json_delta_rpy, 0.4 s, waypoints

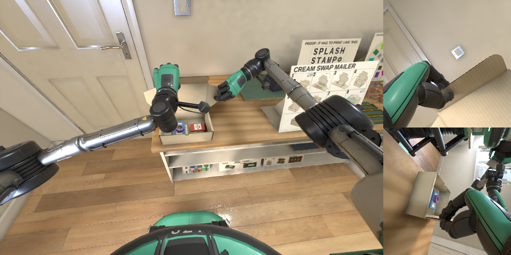R 588 -158 946, 31 66 -68, -90 43 0, 0, tips 15 36 124, 23 48 124, 7 52 124, -10 43 56, -22 42 51. L 561 25 1056, 81 0 -59, -59 2 -81, 0, tips 15 -39 124, 19 -51 126, 5 -52 124, -12 -51 122, -28 -53 109. Base. Head -4 45. Camera 125 -6 1310, 63 -5 -78, -7 -100 1

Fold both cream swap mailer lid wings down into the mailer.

{"right": {"position": {"x": 0.7, "y": -0.4, "z": 0.0}, "rotation": {"roll": 0.0, "pitch": 0.0, "yaw": -0.1}, "thumb": {"thumb_x": 3.0, "thumb_y": 19.0, "thumb_z": -7.0}, "index": {"index_x": -3.0, "index_y": -8.0, "index_z": -4.0}, "middle": {"middle_x": -1.3, "middle_y": -8.3, "middle_z": -4.1}, "ring": {"ring_x": -0.1, "ring_y": 0.1, "ring_z": -0.3}, "little": {"little_x": 0.3, "little_y": 0.0, "little_z": 0.1}}, "left": {"position": {"x": -12.7, "y": 0.4, "z": -28.9}, "rotation": {"roll": -0.7, "pitch": -16.9, "yaw": 0.0}, "thumb": {"thumb_x": 3.3, "thumb_y": -21.8, "thumb_z": -8.6}, "index": {"index_x": 1.2, "index_y": 13.8, "index_z": -6.0}, "middle": {"middle_x": -0.1, "middle_y": 3.0, "middle_z": -1.6}, "ring": {"ring_x": 0.6, "ring_y": 2.2, "ring_z": -1.9}, "little": {"little_x": 1.0, "little_y": 2.9, "little_z": -0.9}}}
